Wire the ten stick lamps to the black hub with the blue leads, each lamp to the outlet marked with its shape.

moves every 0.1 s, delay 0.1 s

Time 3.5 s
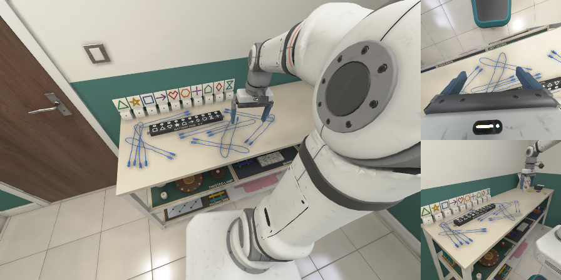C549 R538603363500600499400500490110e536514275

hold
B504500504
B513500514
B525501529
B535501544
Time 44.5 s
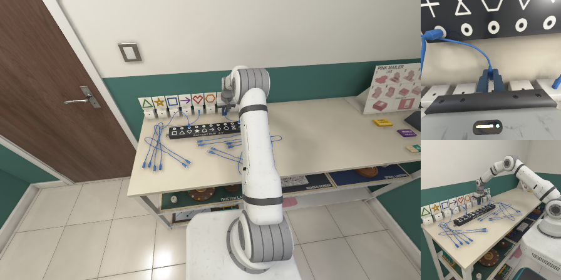C549 R524664447499599513401500486010e530563357

hold
R500499500
hold
hold
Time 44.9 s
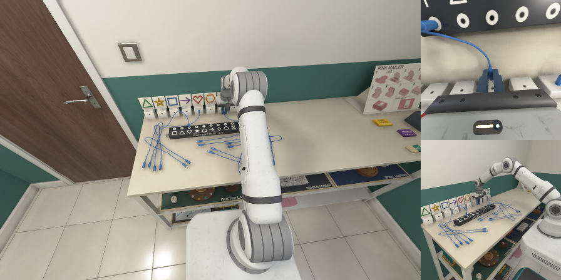C549 R524664448499599513401500486010e530563357

R499499507
R498499513
R498500513
R499500509
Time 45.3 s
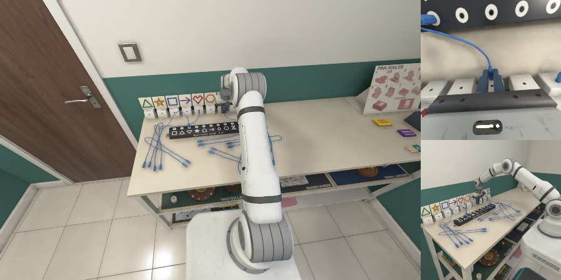C549 R523664451499599513401500486010e530566359

R500499507
R499499507
R499500508501501500500
R499499509
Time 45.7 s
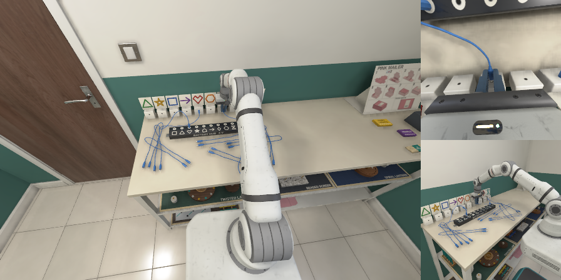C549 R523664454499599513401500486010e530570361

R499499512503500501500
R498499514
hold
R499499509
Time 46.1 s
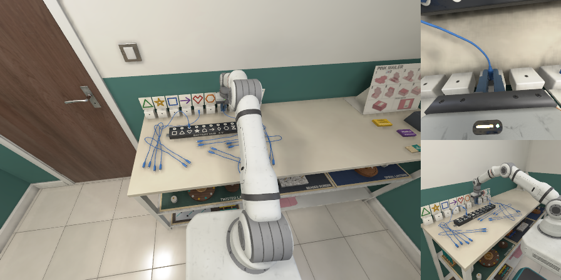C549 R522664457498599513401500487010e530573363

hold
hold
R499499508
R500499503502500500500
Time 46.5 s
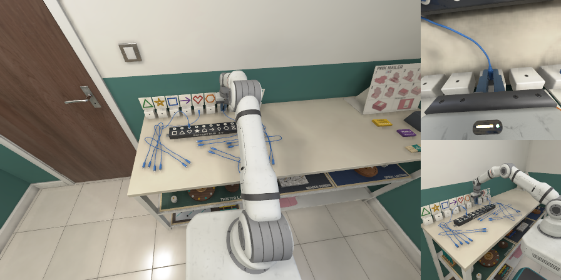C549 R522664457498599513401500487010e530573363

R500499498501500500500
R501499497
hold
hold
